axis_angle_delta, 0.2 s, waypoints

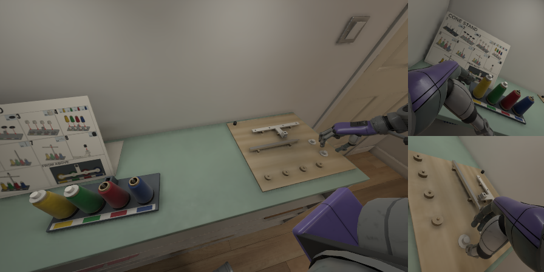R 227 -674 57, 0 1 -100, 91 41 1, 37, tips 15 21 124, 24 73 125, 6 72 125, -10 41 66. L 337 394 175, 6 -86 -50, -100 -7 0, 96, tips 15 12 123, 21 -106 124, 4 -106 125, -13 -107 122. Base. Head -29 46. Camera 165 -39 491, 61 -34 -72, -48 -87 0

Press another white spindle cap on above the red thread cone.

right position: 0.0 0.0 0.0; rotation: -0.87 0.47 -0.18 0.3; thumb: 0.0 0.0 0.0; index: 0.0 0.0 -0.1; middle: 0.0 0.0 0.0; ring: 0.0 0.0 0.0
left position: 0.0 0.0 0.0
base: 0.0 0.0 0.0
head: 0.1 0.0
